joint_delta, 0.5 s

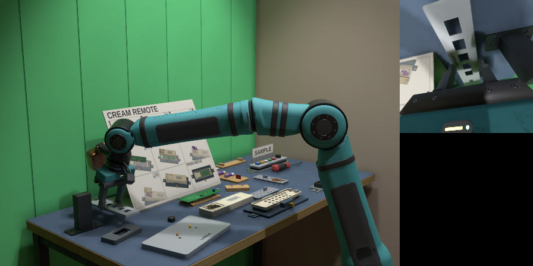R joints -27 12 87 -11 65 37, 778 314 50, 32 -4 -95, 12 99 0, 52. Camera -244 1280 514, 57 -80 -18, -82 -58 -1

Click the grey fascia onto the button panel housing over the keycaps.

R471384606494517527490
